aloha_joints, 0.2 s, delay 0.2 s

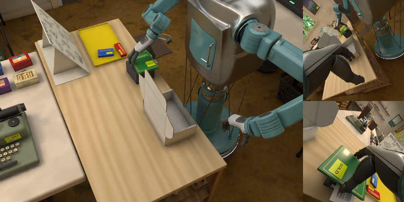R joints 33 35 -51 143 8 -108 63, 383 -146 878, 3 0 -100, 100 -5 3, 96, tips 15 -17 120, 21 104 125, 4 103 125. L joints 102 107 -96 105 -55 83 95, 293 470 958, 0 0 -100, -18 98 0, 70, tips 15 -4 125, 22 -89 125, 4 -89 125. Torso joints 276. Base. Camera 854 893 1899, -29 -58 -76, -89 45 -1
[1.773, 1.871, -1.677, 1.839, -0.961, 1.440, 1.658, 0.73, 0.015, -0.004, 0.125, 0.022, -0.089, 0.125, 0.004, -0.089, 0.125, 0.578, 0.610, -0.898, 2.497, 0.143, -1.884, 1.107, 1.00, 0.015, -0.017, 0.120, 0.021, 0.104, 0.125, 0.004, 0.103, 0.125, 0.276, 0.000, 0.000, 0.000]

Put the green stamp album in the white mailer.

[1.773, 1.869, -1.679, 1.836, -0.960, 1.439, 1.656, 0.73, 0.015, -0.005, 0.125, 0.021, -0.089, 0.125, 0.004, -0.089, 0.125, 0.734, 0.423, -1.132, 2.413, 0.100, -2.009, 1.244, 0.94, 0.013, -0.005, 0.123, 0.021, 0.091, 0.127, 0.004, 0.090, 0.126, 0.277, 0.000, 0.000, 0.000]
